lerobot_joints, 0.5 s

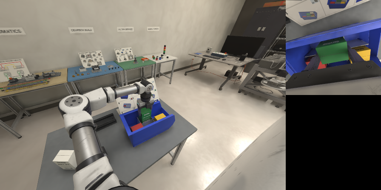R joints -15 103 97 98 79 82 -81, 680 -291 165, 1 0 -100, -1 -100 0, 79. Torso joints 678. Base. Head -28 36. Camera 248 -41 685, 71 -38 -59, -47 -88 0
{"j1.pos": -15.0, "j2.pos": 102.6, "j3.pos": 96.7, "j4.pos": 97.8, "j5.pos": 78.9, "j6.pos": 81.8, "j7.pos": -81.0, "grip.pos": 72, "t1.pos": 677.7, "forward.pos": 0.0, "left.pos": 0.0, "turn_left.pos": 0.0, "pan.pos": -28.0, "tilt.pos": 36.1}

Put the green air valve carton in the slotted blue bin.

{"j1.pos": -14.3, "j2.pos": 99.1, "j3.pos": 100.8, "j4.pos": 97.9, "j5.pos": 83.0, "j6.pos": 78.0, "j7.pos": -81.8, "grip.pos": 69, "t1.pos": 677.8, "forward.pos": 0.0, "left.pos": 0.0, "turn_left.pos": 0.0, "pan.pos": -28.0, "tilt.pos": 36.1}
